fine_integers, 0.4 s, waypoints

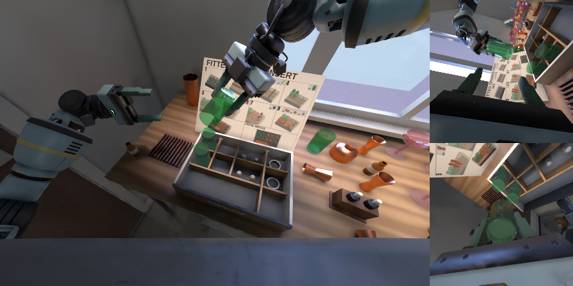R 510 -22 262, 1 53 -85, -77 -54 -34, 55. L 536 180 229, 0 -100 0, -1 0 -100, 79. Base. Head 0 52. Camera 193 0 492, 62 0 -79, 0 -100 0
50995,-2152,26169,-23632,11176,3121,5455,53624,17981,22947,91,-22197,22205,7895,0,0,0,-14,9064

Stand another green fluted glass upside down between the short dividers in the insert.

51858,-4636,18574,-27878,12790,559,4457,53623,18013,23008,69,-22204,22206,7895,-5,2,0,-19,9057
